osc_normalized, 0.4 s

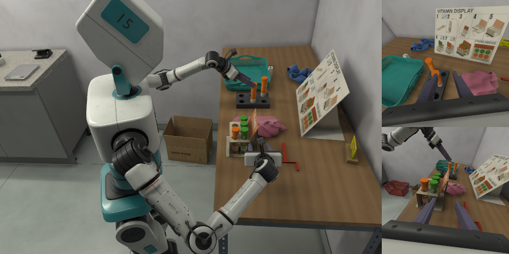R 538 -79 123, 30 85 -42, 95 -33 2, 60. L 661 317 184, 76 3 -65, 4 -100 1, 48. Base. Camera 120 -895 966, 14 77 -63, 97 -24 -8

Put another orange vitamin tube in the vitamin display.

[0.000, 0.000, 0.000, 0.000, 0.000, 0.000, 0.06, 0.139, 0.218, 0.001, -0.008, -0.002, 0.237, 0.25, 0.000, 0.000, 0.000]
